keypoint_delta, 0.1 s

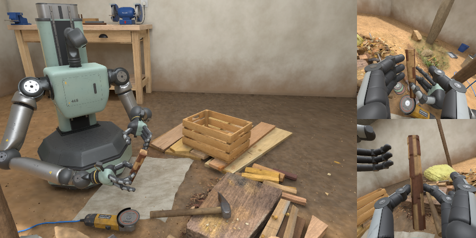R -199 599 849, 98 -21 -3, 4 28 -96, 20, tips 0 -19 144, 23 78 145, 0 19 146, -23 80 145. L -179 488 897, 13 21 -97, -95 -26 -18, 52, tips 0 36 145, 23 -34 147, 0 -34 147, -23 -34 147. Camera 922, 0 39 92, 100 0 0

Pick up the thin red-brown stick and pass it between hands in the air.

R500496485494483495496474524t500524489i500500500m500464480r500500500 L496498498492496499500500498t500500500i500500500m500500500r500500500
